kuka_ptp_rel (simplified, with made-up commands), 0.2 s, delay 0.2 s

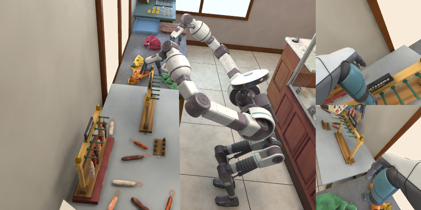R joints -23 104 96 78 111 -95 -30, 655 -604 344, 1 0 -100, 77 64 1, 37, tips 22 29 153, 30 87 155, 6 86 154. L joints 151 15 -81 77 77 -93 62, 824 -94 366, 1 -1 -100, -100 0 -1, 84, tips 21 13 152, 21 -129 153, 8 -54 95. Torso joints 275. Base. Camera 758 1468 1332, 0 -78 -62, -100 -6 8

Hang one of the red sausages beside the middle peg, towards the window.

L: PTP_REL {A1 -0.59, A2 1.07, A3 0.65, A4 -0.99, A5 1.02, A6 0.43, A7 -5.41}
L: GRIP(66.6)
L: SET_thumb({thumb_x 0.3, thumb_y -6.2, thumb_z 0.4})
L: SET_index({index_x 0.0, index_y 6.8, index_z -0.5})
